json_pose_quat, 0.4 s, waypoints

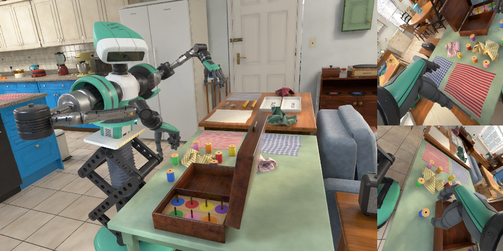R 357 -184 145, 1 0 -100, 35 94 0, 56, tips 15 11 124, 24 82 126, 6 83 125, -10 40 66, -21 39 59. L 399 336 304, 0 0 -100, -82 57 0, 96, tips 15 12 123, 21 -106 124, 4 -106 125, -13 -107 122, -28 -104 102. Base. Camera 815 -1042 564, -37 87 -32, 93 36 -9
{"right": {"position": [0.357, -0.184, 0.145], "rotation": [0.003, 0.176, 0.984, 0.000], "gripper": 0.056, "thumb": [0.015, 0.011, 0.124], "index": [0.024, 0.082, 0.126], "middle": [0.006, 0.083, 0.125], "ring": [-0.010, 0.040, 0.066], "little": [-0.021, 0.039, 0.059]}, "left": {"position": [0.399, 0.336, 0.304], "rotation": [0.001, -0.462, 0.887, -0.002], "gripper": 0.096, "thumb": [0.015, 0.012, 0.123], "index": [0.021, -0.106, 0.124], "middle": [0.004, -0.106, 0.125], "ring": [-0.013, -0.107, 0.122], "little": [-0.028, -0.104, 0.102]}, "base": [0.000, 0.000, 0.000]}

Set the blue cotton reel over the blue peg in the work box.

{"right": {"position": [0.359, -0.188, 0.046], "rotation": [0.001, 0.089, 0.996, 0.000], "index": [0.024, 0.081, 0.126], "ring": [-0.010, 0.040, 0.067]}}
